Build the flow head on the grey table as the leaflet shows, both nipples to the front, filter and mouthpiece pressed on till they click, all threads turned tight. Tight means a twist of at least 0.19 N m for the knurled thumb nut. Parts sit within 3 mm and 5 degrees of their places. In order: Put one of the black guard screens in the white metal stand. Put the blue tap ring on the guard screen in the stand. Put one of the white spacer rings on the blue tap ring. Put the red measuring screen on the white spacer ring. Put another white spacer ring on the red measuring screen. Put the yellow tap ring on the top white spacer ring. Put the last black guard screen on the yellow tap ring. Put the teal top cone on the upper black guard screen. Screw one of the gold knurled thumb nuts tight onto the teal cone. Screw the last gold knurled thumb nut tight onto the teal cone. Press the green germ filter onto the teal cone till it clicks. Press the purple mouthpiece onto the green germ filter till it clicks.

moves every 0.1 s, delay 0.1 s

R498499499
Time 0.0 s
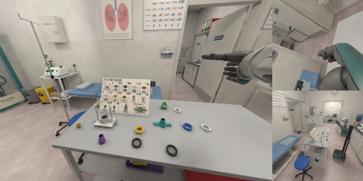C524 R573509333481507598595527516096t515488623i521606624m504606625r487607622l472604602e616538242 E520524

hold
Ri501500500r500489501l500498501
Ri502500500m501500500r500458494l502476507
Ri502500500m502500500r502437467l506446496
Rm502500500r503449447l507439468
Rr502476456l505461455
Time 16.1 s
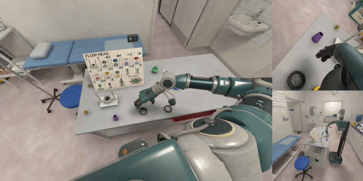C558 R516634309500600500403500477089t515495624i524599626m506599626r490540566l478539560e611566289 E480558

R499499499
hold
B500501501
B500507507
B500519520
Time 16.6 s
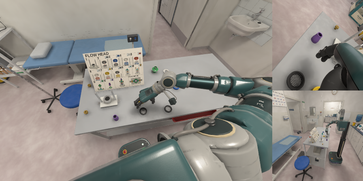C558 R516633309500600500403500477089t515495624i524599626m506599626r490540566l478539560e610566289 E480558

B500533536
B500546549
B500556559
B499563566
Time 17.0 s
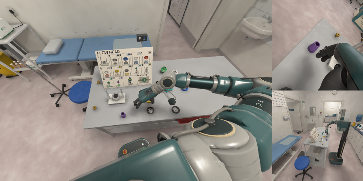C558 R514633309500600500403500477089t515495624i524599626m506599626r490540566l478539560e605567291 E480558

B499566570
B498566570
B498562566
B499555559
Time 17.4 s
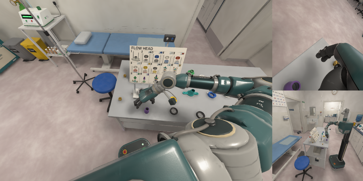C558 R516633309500600500403500476089t515495624i524599626m506599626r490540566l478539560e607566290 E480558

B500545548
B500533535
B500519521
hold
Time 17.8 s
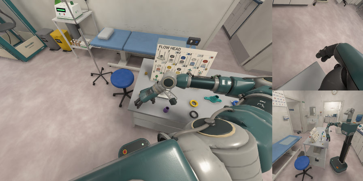C558 R517633309500600500403500476089t515495624i524599626m506599626r490540566l478539560e612566289 E480558

hold
hold
hold
hold
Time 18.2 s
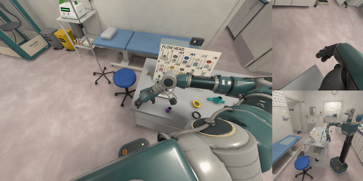C558 R516633309500600499403500477089t515495624i524599626m506599626r490540566l478539560e611566289 E480558

hold
hold
hold
hold
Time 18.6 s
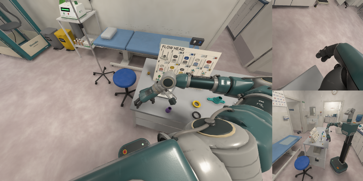C558 R516633309500600500403500476089t515495624i524599626m506599626r490540566l478539560e611566289 E480558

E495500
E474498
E443497
E408495
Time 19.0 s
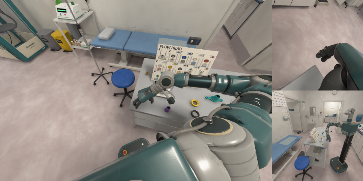C557 R509633310500600500405500469089t515495624i524599626m506599626r490540566l478539560e606566298 E476557

E383493
E373492
E381493
E406495
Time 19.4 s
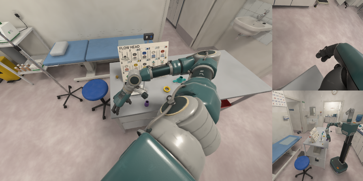C556 R472634305500600500431500428089t515495624i524599626m506599626r490540566l478539560e563567339 E447556

E442497
hold
hold
hold
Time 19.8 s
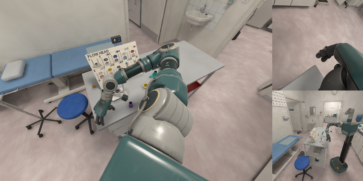C555 R458634297500600500447500415089t515495624i524599626m506599626r490540566l478539560e541567350 E436555

hold
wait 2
R512500506500502500500
R525501515500504500500
R540502525500507500500
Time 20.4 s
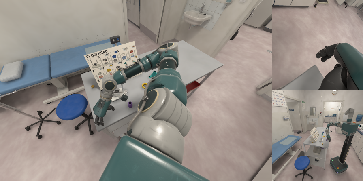C555 R461634299500600500446500416089t515495624i524599626m506599626r490540566l478539560e546561349 E436555

R547503530500508500500
R551504534500509500500
R551504535500509500500
R552503536501509500500e528458474
